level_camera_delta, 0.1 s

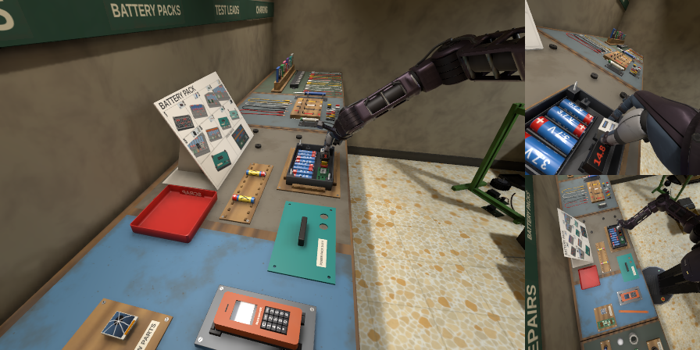R 221 423 816, -23 96 14, 21 -9 97, 50, tips 11 24 107, 13 57 108, 4 115 97, -8 36 47, -19 35 43. Base. Camera 1266, -1 54 84, 100 1 0

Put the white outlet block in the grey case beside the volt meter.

R500503500500500500485t500505499i500496499m500500500r500500500l500500500 B500500500
